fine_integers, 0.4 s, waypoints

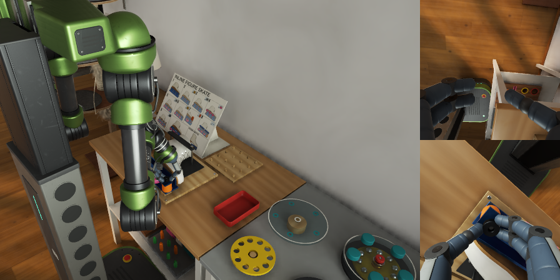R 262 -107 105, 0 1 -100, -63 77 0, 16, tips 0 -17 144, 12 16 145, -12 16 146. L 203 601 81, 0 0 -100, 100 -7 0, 38, tips 0 28 129, 12 -27 131, -12 -27 130. Base. Camera -333 -908 960, 60 57 -56, 71 -71 3
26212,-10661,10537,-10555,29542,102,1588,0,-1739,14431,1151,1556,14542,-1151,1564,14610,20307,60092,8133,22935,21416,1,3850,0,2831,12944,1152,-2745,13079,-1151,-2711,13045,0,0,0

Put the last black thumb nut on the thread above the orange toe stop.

26288,-10662,10420,-10246,29662,18,1955,0,-1991,14441,1151,1756,14551,-1152,1796,14618,20327,60069,8143,22942,21424,1,3851,0,2764,12910,1151,-2699,13066,-1152,-2719,13036,0,0,0
